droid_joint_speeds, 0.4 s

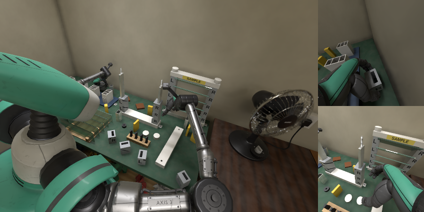R joints 109 55 -79 103 95 -58 41, 581 -96 224, -13 45 -89, 96 29 1, 65, tips 15 6 124, 24 87 126, 6 87 126, -10 40 66, -21 39 59. L joints 81 45 -51 44 22 -85 116, 652 608 33, 33 15 -93, 41 -91 0, 67, tips 15 -6 124, 23 -87 125, 6 -88 126, -10 -41 66, -21 -39 59. Torso joints 141. Base. Camera 54 -410 721, 65 45 -62, 63 -77 10

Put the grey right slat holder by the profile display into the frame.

[0.00, 0.00, 0.00, 0.00, 0.00, 0.00, 0.00, 0.32, 0.000, 0.000, 0.000, 0.000, 0.000, 0.000, 0.000, 0.000, 0.000, 0.000, 0.000, 0.000, 0.000, 0.000, 0.000, 0.00, 0.00, 0.00, 0.00, 0.00, 0.00, 0.00, 0.42, 0.000, -0.012, 0.000, 0.000, 0.015, 0.000, 0.000, 0.012, 0.000, 0.000, 0.000, 0.000, 0.000, 0.000, 0.000, 0.000, 0.000, 0.000, 0.000]
